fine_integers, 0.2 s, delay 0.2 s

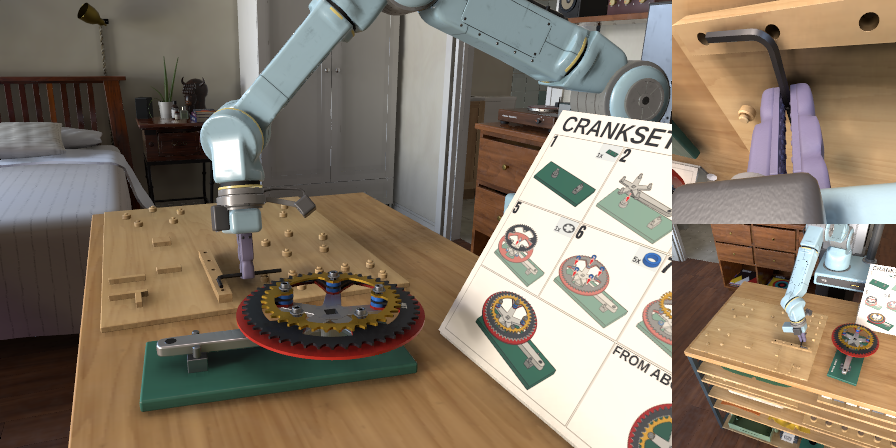R 669 -36 860, 2 29 -96, -1 -96 -29, 4. Base. Camera 822 714 1156, -34 -89 -29, -93 35 1
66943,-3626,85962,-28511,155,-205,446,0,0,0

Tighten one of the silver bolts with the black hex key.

66906,-3579,87715,-28514,148,-195,0,0,4,1
